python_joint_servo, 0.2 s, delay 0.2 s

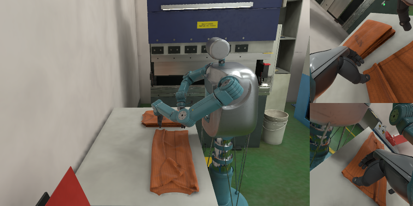R joints 55 60 -90 130 64 -41 -21, 269 -132 67, 0 0 -100, 4 100 1, 41, tips 15 19 125, 21 75 126, 4 75 125. L joints 53 -6 -61 63 59 -64 -37, 444 -143 68, 0 0 -100, -3 100 0, 41, tips 15 -19 124, 21 -75 125, 4 -75 125. Torso joints 354. Base. Camera 423 1410 811, 3 -94 -34, -100 -3 -3
right.servo_j([0.955, 1.056, -1.564, 2.271, 1.118, -0.721, -0.362])
right.gripper.move(0.041)
right.move_thumb(0.015, 0.019, 0.125)
right.move_index(0.021, 0.075, 0.126)
right.move_middle(0.004, 0.075, 0.125)
left.servo_j([0.926, -0.112, -1.058, 1.095, 1.028, -1.110, -0.646])
left.gripper.move(0.041)
left.move_thumb(0.015, -0.019, 0.124)
left.move_index(0.021, -0.075, 0.125)
left.move_middle(0.004, -0.075, 0.125)
torso.move(0.354)
base.move(0.000, 0.000, 0.000)

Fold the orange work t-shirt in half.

right.servo_j([0.928, 1.039, -1.578, 2.230, 1.098, -0.692, -0.380])
right.move_index(0.021, 0.075, 0.125)
left.servo_j([0.947, -0.128, -1.123, 1.015, 1.083, -1.035, -0.671])
left.gripper.move(0.042)
left.move_thumb(0.015, -0.018, 0.124)
left.move_middle(0.004, -0.076, 0.125)
torso.move(0.353)
